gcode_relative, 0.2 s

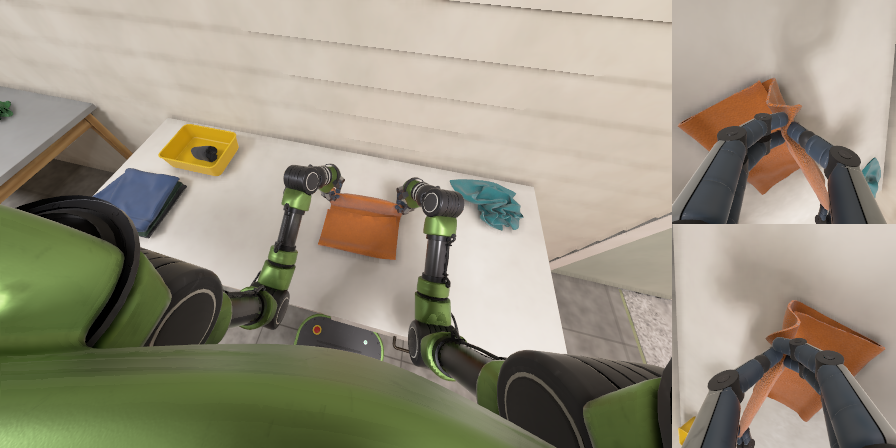R 579 -108 946, 25 15 -96, -83 -48 -29, 0, tips 0 -10 145, 12 -3 144, -12 5 147. L 576 127 945, 26 -14 -96, 83 -48 29, 0, tips 0 11 146, 12 -4 146, -12 -4 147. Base. Camera 97 15 1611, 47 11 -88, 22 -97 0

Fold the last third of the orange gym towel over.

T1 G91 G1 X-17.0 Y-0.1 Z-9.2 A1.1 B-1.9 C0.0 S0.0
T2 G91 G1 X-17.8 Y0.1 Z-8.8 A-1.0 B-1.8 C0.0 S0.0
